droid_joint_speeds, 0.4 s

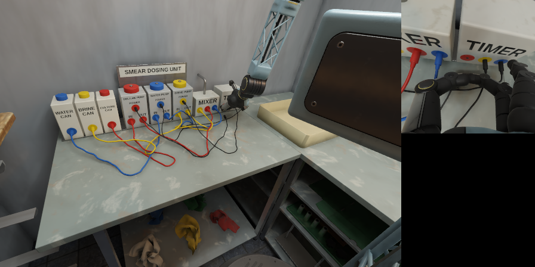R joints 41 77 8 99 -4 -37 64, 706 -408 858, 61 -31 -73, -27 -95 17, 0, tips 0 -9 155, 30 94 176, 0 7 160, -30 95 177. Torso joints 801. Camera 119 391 1332, 59 -58 -56, -67 -74 7

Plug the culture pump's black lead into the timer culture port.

[0.00, -0.01, 0.00, 0.02, 0.00, -0.01, 0.00, 1.00, 0.000, -0.029, 0.020, 0.000, -0.013, 0.005, 0.000, 0.038, 0.037, 0.000, -0.014, 0.005, 0.000]
